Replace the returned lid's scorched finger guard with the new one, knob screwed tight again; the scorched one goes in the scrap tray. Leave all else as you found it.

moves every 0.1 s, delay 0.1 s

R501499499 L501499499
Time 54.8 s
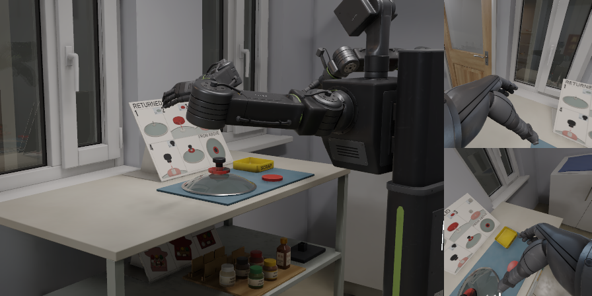C511 R568554770419559495524539589081t513490603i518589604m503590605r489590602l476588586e669525772 L473550703482562576598518509080t513510603i518411604m503411605r489410602l476412586e495541598

Rm500499500
Ri498500500m500484499r500491501l500498501
Ri496500500m500463488r500464495l502480506
Ri496500500m501452468r502446473l505455497
R501500500i497500500m502464463r502456456l506448473
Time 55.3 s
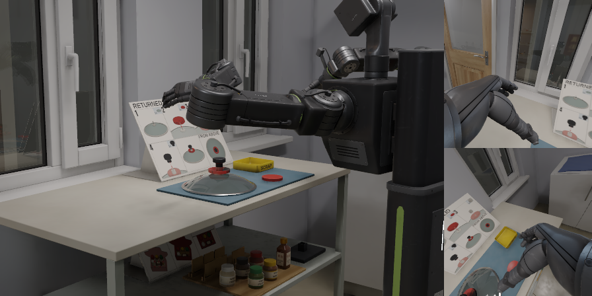C511 R568554770420559495524539589074t513490603i515589604m503563600r489567602l477576590e669525772 L473550703482562576598518509080t513510603i518411604m503411605r489410602l476412586e495541598

Rm502483472l504466460
Rm501496488
Rm500499494l500500487
Rm500500496r500500498l501500498
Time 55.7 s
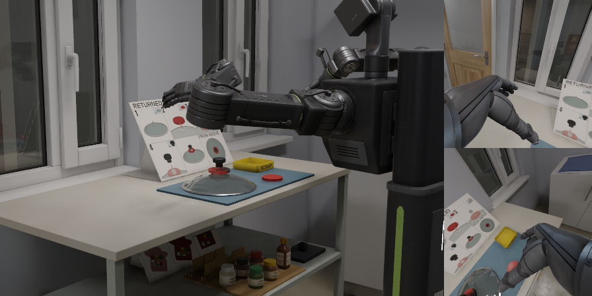C511 R568554770420559495524539589061t513489603i513589604m505537566r491533560l482532553e669525772 L473550703482562576598518509080t513510603i518411604m503411605r489410602l476412586e495541598

R501497499r500500498l500500498 L501497500
R501490499e499491500 L501491500e500491501
R501481499r500500498e499482500 L501481500e500482501
R501471499r500500498e499474500 L501471499e500474501
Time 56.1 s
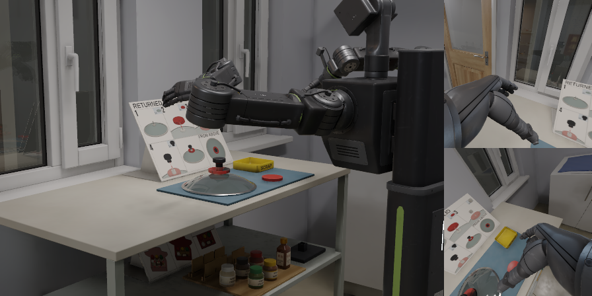C511 R568553770420559495524539589061t513489603i513589604m505537563r491533558l482533551e669524772 L473549703482562576598518509080t513510603i518411604m503411605r489410602l476412586e495540598

R501466499e499470500 L501466499e500470501
R501466499e499469500 L501466499e500470501
R500467500e499469500 L501467499e500470501
R500470500e499471500 L501470500e500471501
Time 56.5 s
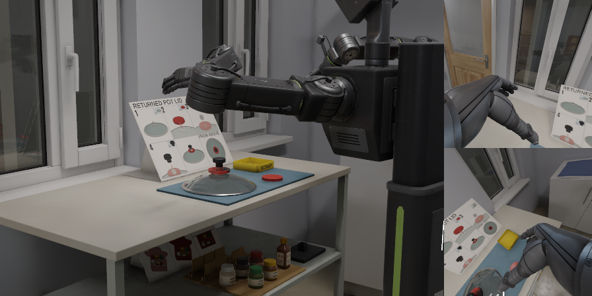C511 R569543770420559495524539589061t513489603i513589604m505537563r491533556l482533550e669516772 L473539703482562576598518509080t513510603i518411604m503411605r489410602l476412586e495532598

R501473500e500473500 L501473500e500473501
R501478499e500475501 L501478500e500474500
Re500482501 L501486499e499481499
hold
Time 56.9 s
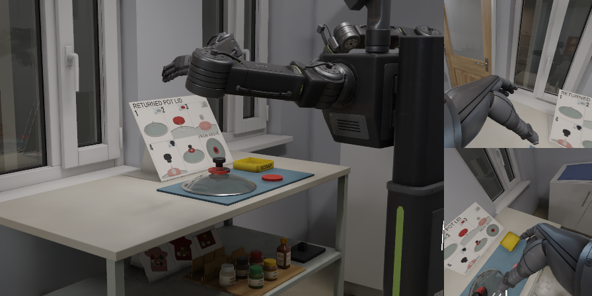C511 R568535770420559495524539589061t513489603i513589604m505537563r491533556l482533550e669507772 L473531703482562576598518509080t513510603i518411604m503411605r489410602l476412586e495523598

hold
hold
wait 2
R499501499501498499500
R494505498504492497500
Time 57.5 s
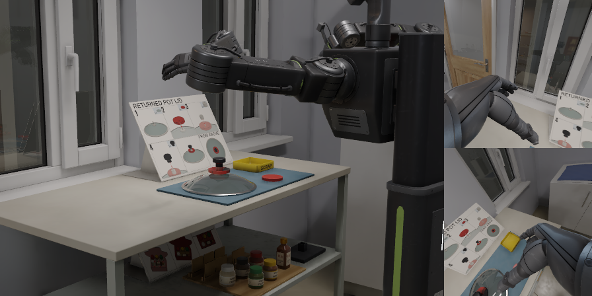C511 R568534770419559495524539589061t513489603i513589604m505537563r491533556l482533550e669505772 L473530703482562576598518509080t513510603i518411604m503411605r489410602l476412586e495521598

R487513496509482494500
R479521493516471491500e487510509
R472531488522460488500e482515512
R468540483528451486500e478521515
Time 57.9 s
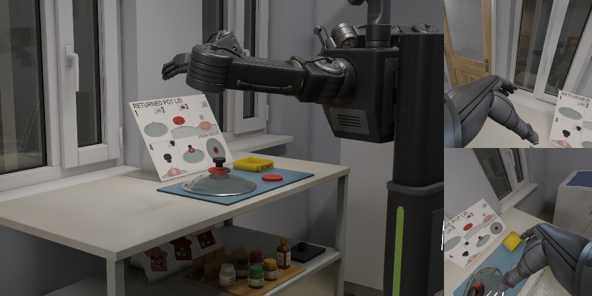C511 R565538769424564489512531594061t513489603i513589604m505537563r491533556l482533550e667506773 L473530703482562576598518509080t513510603i518411604m503411605r489410602l476412586e495521598

R466549478534443486500e474525515
R467555473539437487500e475531516
R471560468543434490500e474536514
R476562464545433493500e475540512
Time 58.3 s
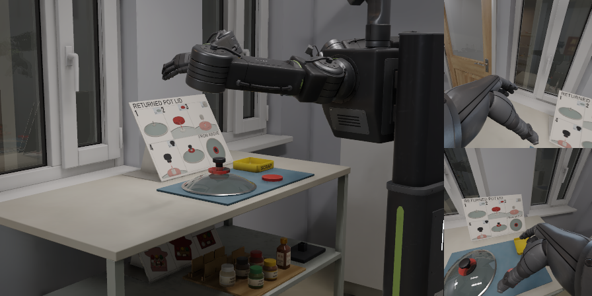C511 R555552763446580475461502592061t513489603i513589604m505537563r491533556l482533550e660512778 L473530703482562576598518509080t513510603i518411604m503411605r489410602l476412586e495521598

R481560461545435497500e478541510
R486555461542440500500e480542507
R491548463538447504500e485539504 Le499501501
R494540467531456505500e488536502
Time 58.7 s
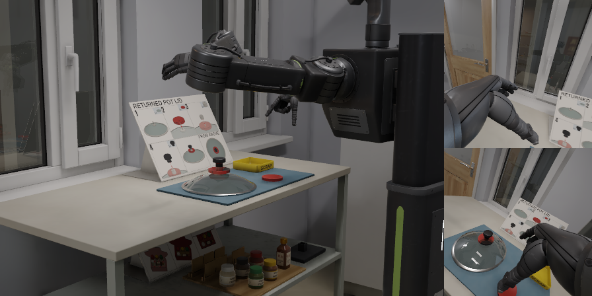C511 R549571752466593487412473539061t513489603i513589604m505537563r491533556l482533550e652524781 L473530703482562576598518509080t513510603i518411604m503411605r489410602l476412586e495521598

R497530474524466506500
R499519482516478505500
R500510490
hold
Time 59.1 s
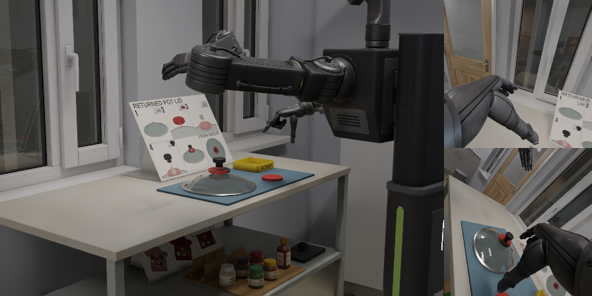C511 R547582744464593500407464492061t513489603i513589604m505537563r491533556l482533550e649533782 L473530703482562576598518509080t513510603i518411604m503411605r489410602l476412586e495521598

hold
R501500499500499500500
hold
R501499499
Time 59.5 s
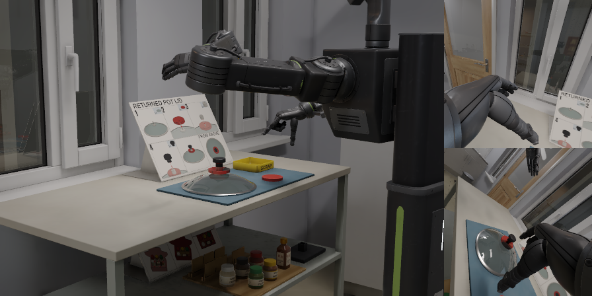C511 R547583743463593502408463486061t513489603i513589604m505537563r491533556l482533550e649534781 L473530703482562576598518509080t513510603i518411604m503411605r489410602l476412586e495521598

L502500500500501501500
L505505500497505503500
L510512501494510507500
L517522502489519513500
L524531504485526518500
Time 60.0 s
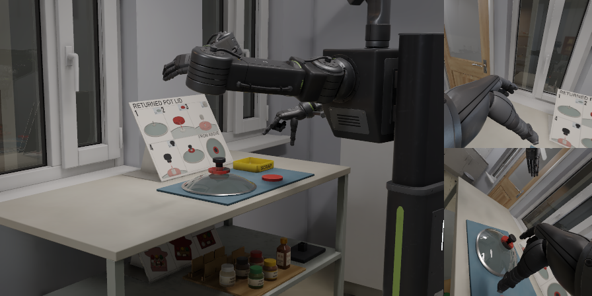C511 R547583743463593501408463486061t513489603i513589604m505537563r491533556l482533550e649534782 L474532703483564575598521504080t513510603i518411604m503411605r489410602l476412586e495522597

L528538505482532522500
L531541505481534523500
L532543505480536524500
L533543505480536524500
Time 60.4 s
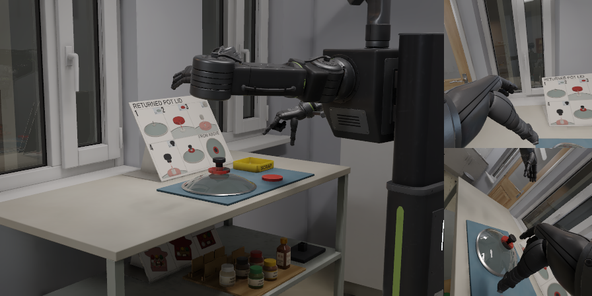C511 R547583743463593501408463486061t513489603i513589604m505537563r491533556l482533550e649534782 L483544705491575566585540466080t513510603i518411604m503410605r489410602l476412586e498527593

L534543506479536524500
L534544506479536524500
Re500500501 L534544506479537524500e493498511
L534544506479537524500e491495516
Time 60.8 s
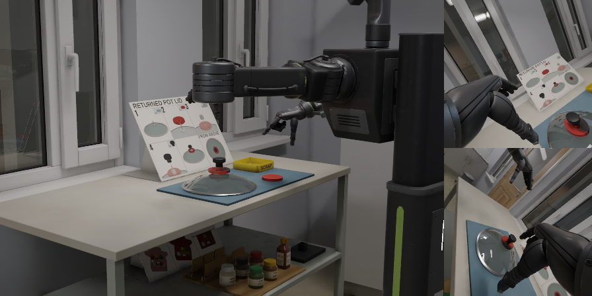C511 R547583743463593501408463486061t513489603i513589604m505537563r491533556l482533550e649534782 L491557706493585552558546433080t513510603i518411604m503410605r489410602l476412586e497528593

L534543506480536524500
L533541505481534523500
L527535504484529519500
L521526503488522514500
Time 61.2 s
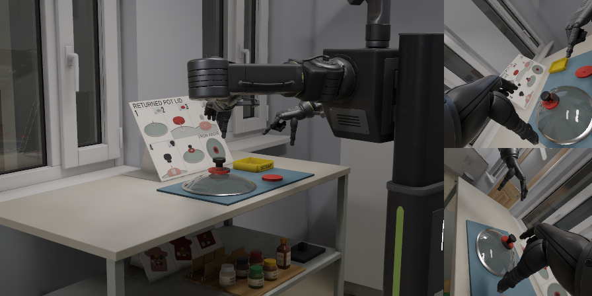C511 R547583743463593501408463486061t513489603i513589604m505537563r491533556l482533550e649534782 L501571708487592536516538409080t513510603i518411604m503410605r489410602l476412586e494526598

L513515502492513508500
L508507500496507504500
hold
hold
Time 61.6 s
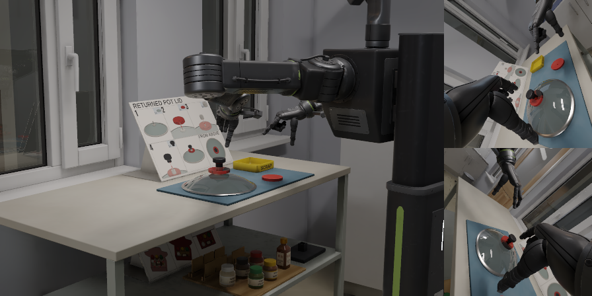C511 R547583743463593501408463486061t513489603i513589604m505537563r491533556l482533550e649534782 L506577709481594529494529404080t513510603i518411604m503410605r489410602l476412586e492525603

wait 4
L501499500
hold
hold
B501499501
L501499499 B506493505
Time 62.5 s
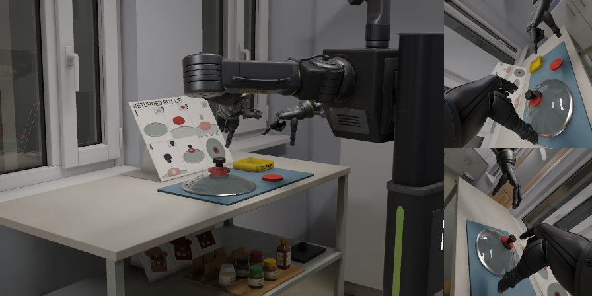C511 R547583743463593501408463486061t513489603i513589604m505537563r491533556l482533550e649534782 L507577709481594529493528404080t513510603i518411604m503410605r489410602l476412586e492525604

B515482513
B525471522
B533463529
B537457533
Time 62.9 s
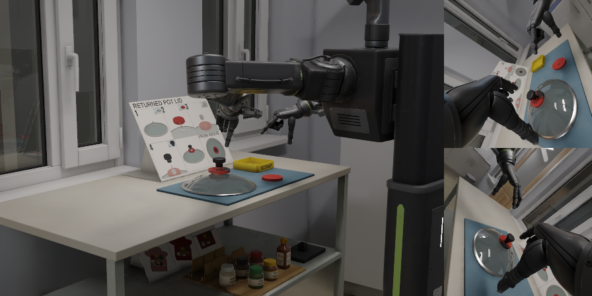C511 R545582748463593500409463483061t513489603i513589604m505537563r491533556l482533550e645534791 L506577712480594529497529404080t513510603i518411604m503410605r489410602l476412586e495525608

B539455534
B537457533
B532463529
B524472522
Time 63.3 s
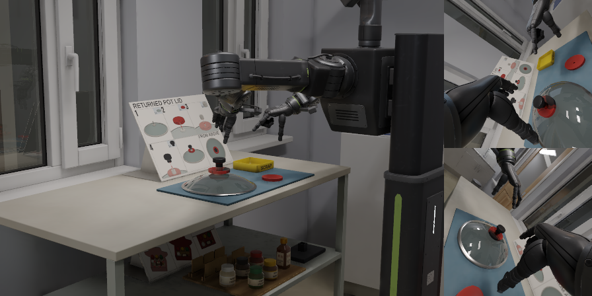C511 R539583766463593496411463474061t513489603i513589604m505537563r491533556l482533550e634534818 L503577727478594526506528404080t513510603i518411604m503410605r489410602l476412586e502525621

B515483513
hold
hold
hold
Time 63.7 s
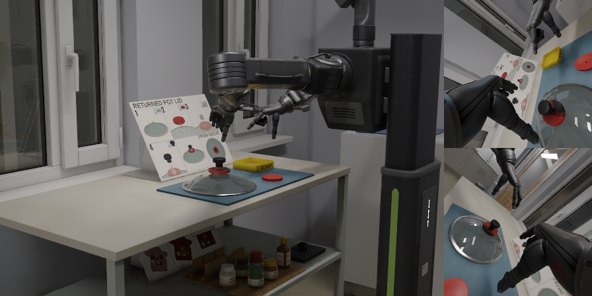C511 R535583774463593494412463470061t513489603i513589604m505537563r491533556l482533550e628534829 L501577733477594525510528404080t513510603i518411604m503410605r489410602l476412586e505525626

hold
hold
hold
hold
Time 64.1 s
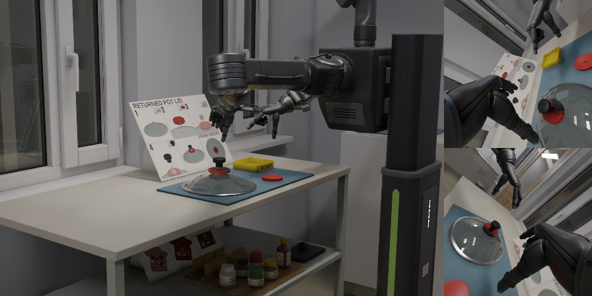C511 R535583773463593495412463470061t513489603i513589604m505537563r491533556l482533550e628534829 L501577732477594525510528405080t513510603i518411604m503410605r489410602l476412586e505525626

hold
hold
hold
R497504499499499501500t500502500i500499500 L501501501498506500500t500499501i500501501m500502500r500502500l500501501
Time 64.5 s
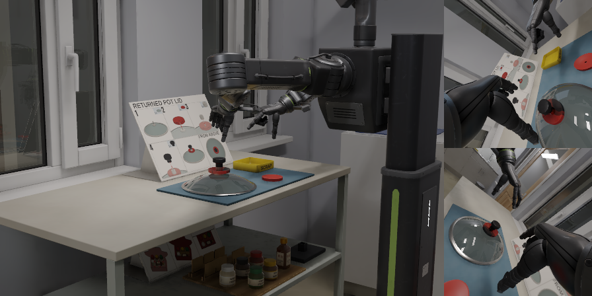C511 R535583773463593495412463470061t513489603i513589604m505537563r491533556l482533550e629534829 L501577732477594525510528405080t513510603i518411604m503410605r489410602l476412586e505525626

R493508497499498502500t500507501i500493501 L500504503496513500500t500493501i500507501m500507500r500507500l500505503
R487515494498497503500t500512501i500488501 L499507505494524501500t500489501i500512501m500512500r500512500l500509504e494488512
R482520493497496504500t500515501i500485501 L497509507492533501500t500492501i500510500m500512500r500512500l500509504e491488517
R479525492496496505500t500513500i500486500 L496510509491540501500t500494500m500505500r500505500l501507503e487495525
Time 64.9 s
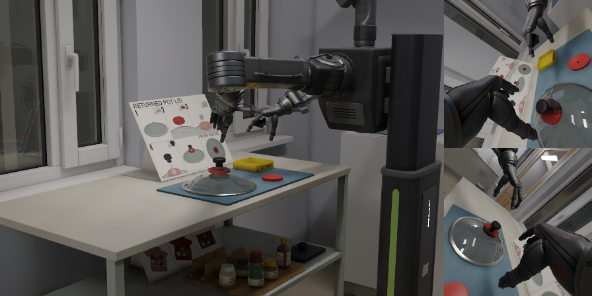C511 R533585772462592493413462469051t513496604i513582605m505537563r491533556l482533550e627536829 L502579733479595524499524403074t513504604i518419607m503417605r490417602l476417588e504524628

R477527491495495506500t500512500i500487500 L496509512491544501500t500495500i500500499m500504500r500504500e484503530
R476528491495495506500t500513500i500488500 L498509513491548500500i500501500e481507539
R475529490495495506500t500510499m500500499r500501499l501500499 L500510514491551500500t500486500i500507500m500506500
R476529490495495506500t500499500i500499500m500500499 L501510515490553499500t500496500i500502500m500501500
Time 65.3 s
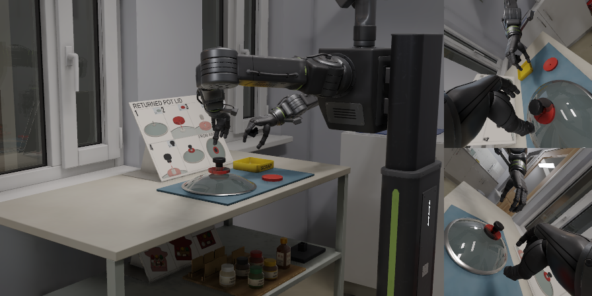C511 R526593769458590487417456467027t513512605i513565605m505537563r491533556l482533550e622545827 L500583735488597519458512410060t513497605i518424605m503424605r490424602l477423591e500523636

R478529490496495506500t500501500i500499500m499500500 L501511515490553499500t500501500
R481527491496496505500t500507499i500491498m500499500 L501511515489553500500t500506500i500497500e485506571
R485526492497497504500t502522495i503477494m500500498r500500498l500501498 L500511514489551500500e490502574
R489523492t500502500i499500500m500500501r500500501l500500501 L500511512490546501500e495501569
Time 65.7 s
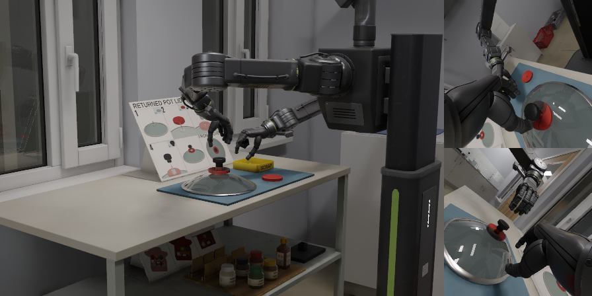C511 R518602766454586480421450465020t513516604i513560605m505536562r491534555l482533549e617555823 L499587739497599512416504446055t513494605i518426605m503426605r489425602l477424591e494526654

R492521493499499502500i499508502r500500501l500500501 L500511510491539501500e499502562
R494519493 L501513507493534501500e503497553
R495517494 L501515504495531501500e505494548
R497515495 L501518502497529501500e508486545
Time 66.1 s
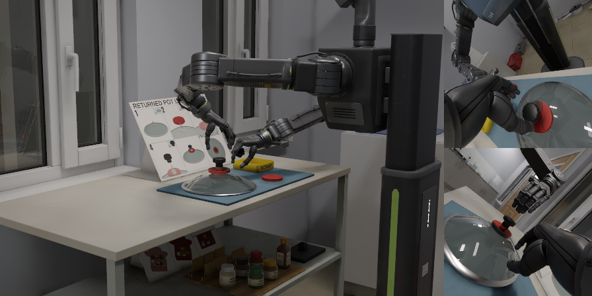C511 R515609764452585478423447464016t513520604i513559605m505536563r492534556l482533550e614562819 L499591743501600503401501488057t513496605i518426605m503426605r489425602l477424591e493526673

R498513495 L500520501499528501500e510483547
R498510496 L499520500499526501500e512484544
L499519500500523501500e512488539
R500503498 L500515499500518501500e510493529
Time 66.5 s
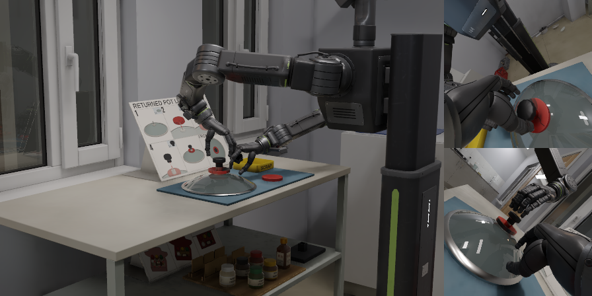C511 R513613763452585478423447464018t513518604i513561606m505536563r492534556l482533550e613566817 L499597743501600500402501519057t513496605i518426605m503426605r489425602l477424591e495522687

hold
hold
hold
hold
